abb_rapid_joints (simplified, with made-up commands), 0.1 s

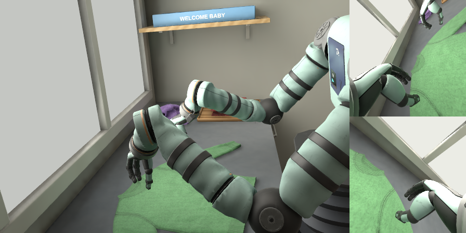R joints 41 12 -26 97 38 -117 88, 546 -98 868, 0 0 -100, 97 -23 0, 38, tips 13 14 104, 18 65 105, 3 65 105. L joints 38 21 -7 96 69 -104 21, 555 171 890, -1 0 -100, -81 59 1, 37, tips 12 -14 104, 18 -64 105, 4 -64 105. Torso joints 250. Base. Camera 253 803 1290, 29 -90 -32, -96 -27 -9
T_ROB_R: MoveAbsJ [40.7,11.9,-26.0,97.0,38.2,-117.4,87.7], v10, fine, tool0;
T_ROB_R: g_MoveTo 37.8;
T_ROB_R: Set_thumb [13.0,14.1,104.1];
T_ROB_R: Set_index [17.7,64.6,105.2];
T_ROB_R: Set_middle [3.5,64.6,104.9];
T_ROB_L: MoveAbsJ [37.9,21.4,-6.9,95.9,69.5,-103.6,20.8], v10, fine, tool0;
T_ROB_L: g_MoveTo 37.4;
T_ROB_L: Set_thumb [12.4,-14.2,104.1];
T_ROB_L: Set_index [17.7,-64.3,105.3];
T_ROB_L: Set_middle [3.6,-64.0,104.8];
Set_torso [250.0];
Set_base [0.0,0.0,0.0];

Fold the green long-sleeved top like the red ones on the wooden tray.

T_ROB_R: MoveAbsJ [44.4,12.4,-28.9,90.2,36.6,-112.7,90.0], v300, fine, tool0;
T_ROB_R: g_MoveTo 38.3;
T_ROB_R: Set_thumb [13.2,13.7,104.1];
T_ROB_R: Set_index [17.7,64.9,105.2];
T_ROB_R: Set_middle [3.5,64.8,104.9];
T_ROB_L: MoveAbsJ [40.8,21.1,-6.8,86.4,69.6,-97.1,9.3], v400, fine, tool0;
T_ROB_L: g_MoveTo 37.9;
T_ROB_L: Set_thumb [12.3,-13.7,104.1];
T_ROB_L: Set_index [17.7,-64.9,105.2];
T_ROB_L: Set_middle [3.5,-64.2,104.9];
Set_base [0.0,-0.1,0.0];
